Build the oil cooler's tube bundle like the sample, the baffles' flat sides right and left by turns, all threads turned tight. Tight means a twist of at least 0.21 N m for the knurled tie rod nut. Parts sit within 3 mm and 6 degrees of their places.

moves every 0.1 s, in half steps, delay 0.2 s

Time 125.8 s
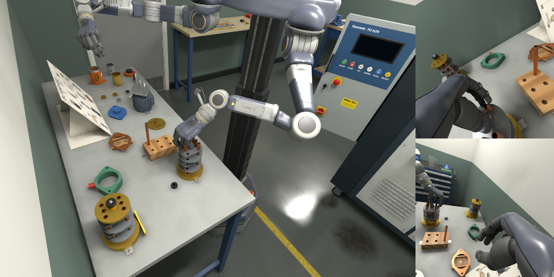C541 R395600495536591478506474404016t514531625i524562626m506562625r490540566l479539559e441572561 L488656423488598516583501556014t516467624i524439625m507438625r490458561l478460555e591613403

Lr500500502
Ll500500502
Lr500500502
Lr500501501
L504482498r500501501l501501501
L504456496t499501500i500499500m500499500e493478481
L483446506501506502500t499502500i500498500m500498500r500501501e469470475
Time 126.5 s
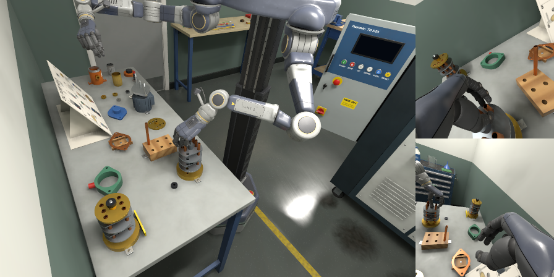C541 R395600495536591478506474404016t514531625i524562626m506562625r490540566l479539559e441572561 L488655423488598516583501556015t516468624i524438625m507438625r490459565l478460558e592613403

L448456526503514501500l500500501e436470481
L422470542503520501500t500501500e412474491
L411482550503522501500e403474500
L408488553504522503500e403476509
L406488554504522503500e405474517
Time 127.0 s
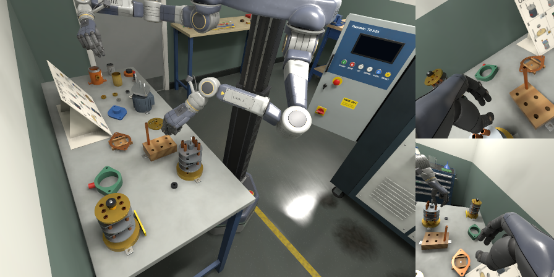C541 R395600495536591478506474404016t514531625i524562626m506562625r490540566l479539559e441571561 L476645428490598519589501546019t515470624i524436626m507436625r490460566l479461560e579606398

L408492553504522503500e407474525
L412498551504522503500e412476534
L432514543504516503500e434488533
L462534531501508502500
L488534515501504502500
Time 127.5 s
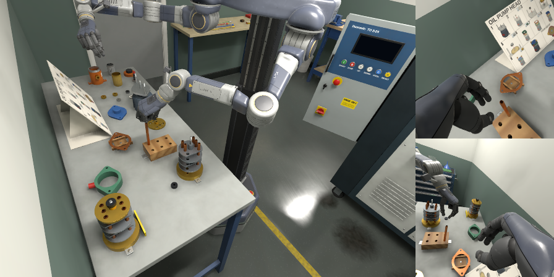C541 R395600495536591478506474404016t514531625i524562626m506562625r490540566l479539559e441572562 L450643443494597524596500526019t515470624i524436626m507436625r490460566l479461560e553599404

L501516506
hold
L504500498
hold
L501510502
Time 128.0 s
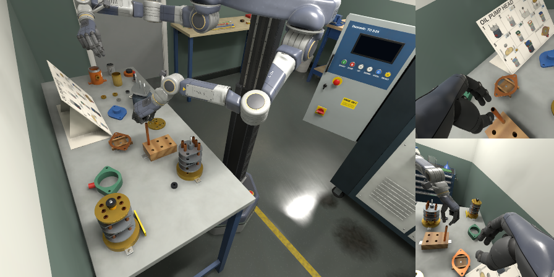C541 R395600495536591478506474404016t514531625i524562626m506562625r490540566l479539559e441572562 L447649447494597525597500524019t515470624i524436626m507436625r490460566l479461560e549600408

L501524506500498500500
L502532508
L503532510
L504522507
hold
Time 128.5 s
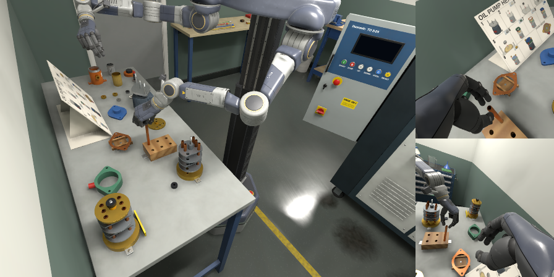C541 R395600495536591478506474404016t514531625i524562626m506562625r490540566l479539559e441572562 L446654447494597525597500525019t515470624i524436626m507436625r490460566l479461560e548602409

hold
Li500501500m500501500
Lt500496500i500506500m500505500
hold
Lt500496500i500506500m500505500
Lt500496500i500506500m500505500
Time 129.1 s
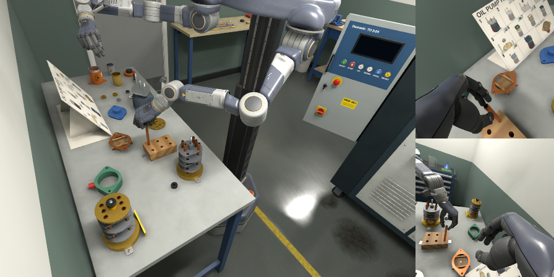C541 R395600495536591478506474404016t514531625i524562626m506562625r490540566l479539559e441572562 L446656448494597525597500525017t515469624i524438626m507438625r490460566l479461560e548604410

Lt500496500i500506500m500505500
Lt500501500i499506499m500505500
Lt500497499i499502499m499501499
L503500501t501493498i499502499m499501499r500500498l500500498
Lr500500497
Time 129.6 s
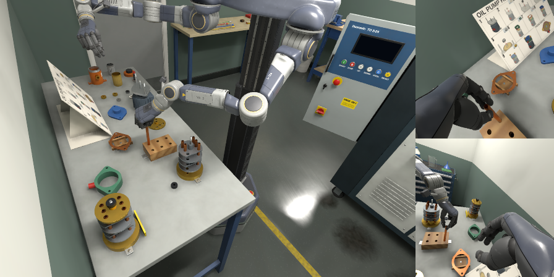C541 R395600495536591478506474404016t514531625i524562626m506562625r490540566l479539559e441572562 L446656448494597525597500525006t515466625i524446626m507445626r490460566l479461560e548604410

Lt501493498i499503499m500502499r500500497l501500497
Li499504499m500503499r500500497
Lr500500497l501500498
hold
L503484501t500495499r500499498l500499498
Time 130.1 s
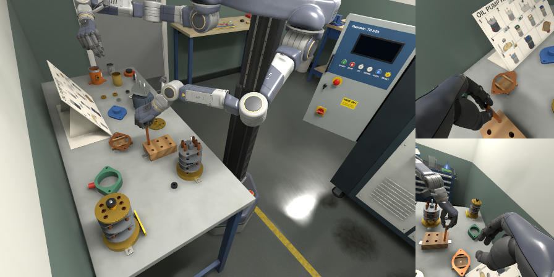C541 R395600495536591478506474404016t514531625i524562626m506562625r490540566l479539559e441572562 L446656448494597525597500525004t515464624i524446626m506444625r490460562l479461556e548604410

L503462501e493480490
L504446498
L507438496500498500500
L515436495500494500500
L523438488500490500500
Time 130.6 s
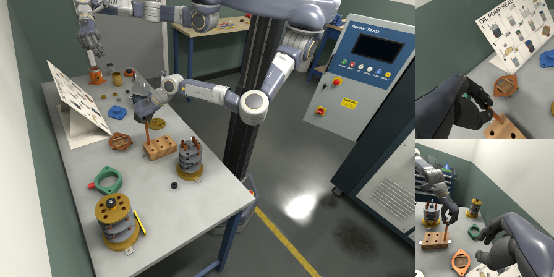C541 R395600495536591478506474404016t514531625i524562626m506562625r490540566l479539559e441572562 L446648448494597525597500525004t515465624i524446626m506444625r491459560l479460554e548601408

L534440478500486500500e519480475
L545440470498486501500e528480470
L555440463498486501500e537484468
L563440457500486500500e545484466
L569440454500488500500e551486468
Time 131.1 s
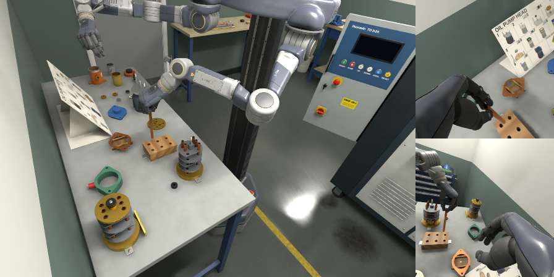C541 R395600495536591478506474404016t514531625i524562626m506562625r490540566l479539559e441572562 L455632442490597523594501535004t515465624i524446626m506444625r491459560l479460554e552596402

L570440453497488499500e550482470
L569440454497486499500e547482474
L569440454499486498500e550480475
L569442454499488498500e553478476
L569442454498488501500e552474478
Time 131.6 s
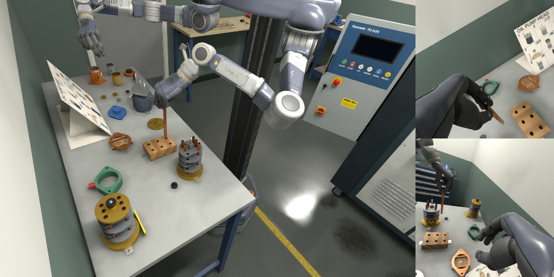C541 R395600495536591478506474404016t514531625i524562626m506562625r490540566l479539559e441572562 L472616429487597520588502547004t515465624i524446626m506444625r491459560l479460554e566592394

L567458455498488501500
L561484460499492498500
L551498468499496498500
L540500473
L529500481
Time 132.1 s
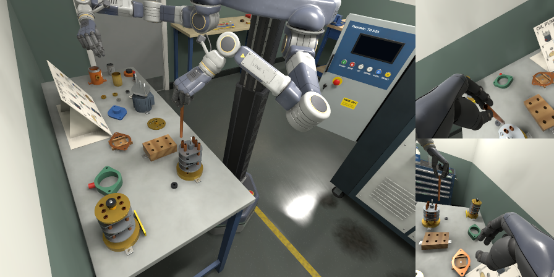C541 R395600495536591478506474404016t514531625i524562626m506562625r490540566l479539559e441572562 L489606417485597518583503556004t515465624i524446626m506444625r491459560l479460554e582588389

L519500488
L511500495
L506498499
hold
hold
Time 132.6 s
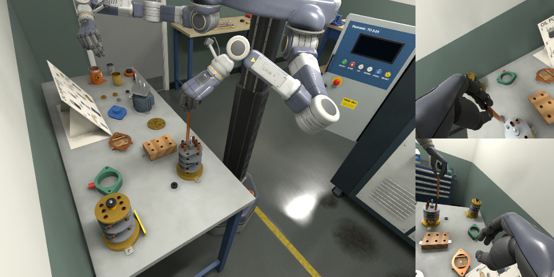C541 R395600495536591478506474404016t514531625i524562626m506562625r490540566l479539559e441572561 L494606413485597517583503556004t515465624i524446626m506444625r491459560l479460554e590591389

L503502501
L502514499e505502502
L502528499
L503540501
L503546501499500498500
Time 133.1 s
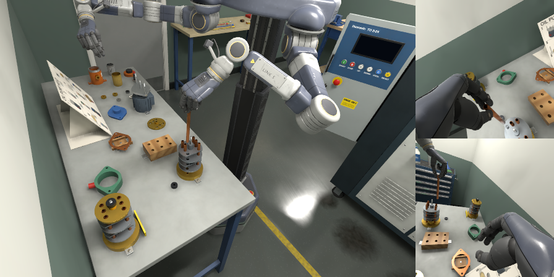C541 R395600495536591478506474404016t514531625i524562626m506562625r490540566l479539559e441572562 L494608413485597517583503556004t515465624i524446626m506444625r491459560l479460554e590591389

L502544499
L502540499
L503530501
L503516501
L504506500
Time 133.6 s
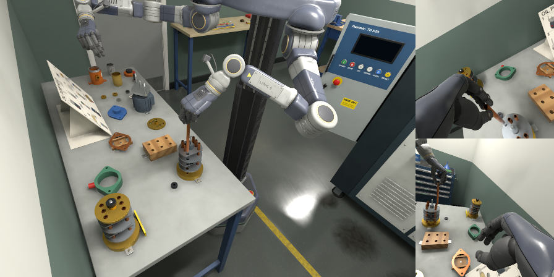C541 R395600495536591478506474404016t514531625i524562626m506562625r490540566l479539559e441572562 L494620413486598517583502556004t515465624i524446626m506444625r491459560l479460554e593598393

hold
hold
hold
hold
L503500501e500494496
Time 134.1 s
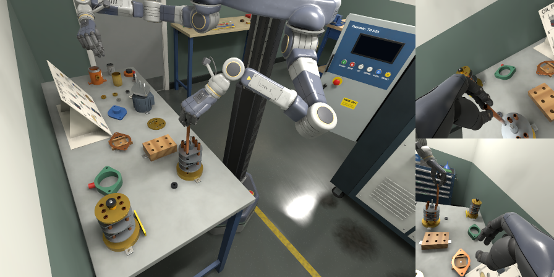C541 R395600495536591478506474404016t514531625i524562626m506562625r490540566l479539559e441572562 L494622413486598517583502556004t515465624i524446626m506444625r491459560l479460554e593599393

L504502500
L504504500
L505504502
L505504502
L504504500t499494498r499499499
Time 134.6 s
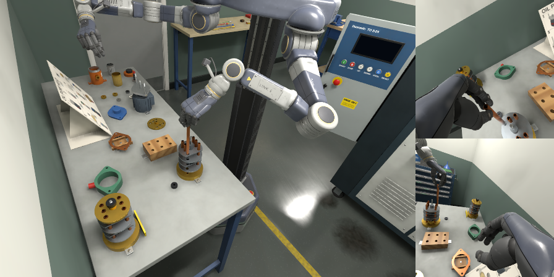C541 R395600495536591478506474404016t514531625i524562626m506562625r490540566l479539559e441572562 L494622413486598517583502556004t515465624i524446626m506444625r491459560l479460554e594599393

L503510501
L503516501
hold
L504502500
hold
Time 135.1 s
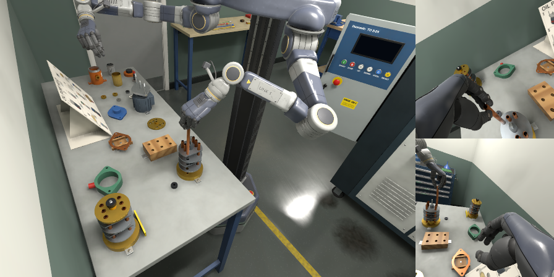C541 R395600495536591478506474404016t514531625i524562626m506562625r490540566l479539559e441572562 L494625413486598517583502556004t514465624i524447626m506444626r490459559l479459554e595601394

hold
L502516504
L500538504
L501554502t501494499
L502564499e514526520
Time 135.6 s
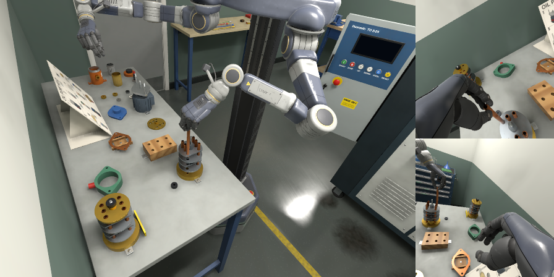C541 R395600495536591478506474404016t514531625i524562626m506562625r490540566l479539559e441572562 L494628413486598517583502556004t514464624i524447626m506444626r490459559l479459554e595602395

L504568500e515526521
L504568500e514528522
L503564501e511526521
L503556501e507522519
L503544501e505516515
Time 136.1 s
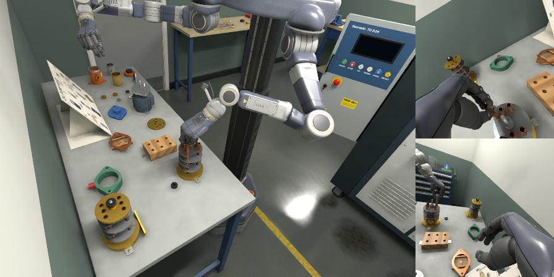C541 R395600495536591478506474404016t514531625i524562626m506562625r490540566l479539559e441572561 L494646413486598517583502556004t514464625i524447626m506444626r490459559l479459554e599609400

L503532501t501496499i499502499m500502499
L504518500t500499500i500501500m500501500
L504506500t500501500i500499500m500499500
L503500501t500502500i500498500m500498500
Lt500503500i500497500m500496500
